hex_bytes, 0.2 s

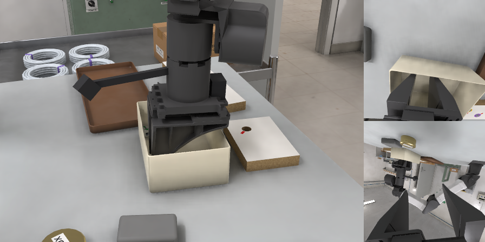R -237 238 257, 34 26 90, -90 37 23, 75. L -42 334 504, -4 100 -1, -17 0 99, 28. Camera 363, -1 49 87, 100 1 0

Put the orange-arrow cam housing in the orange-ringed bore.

80080080080080080000080F8088377FD808800A06
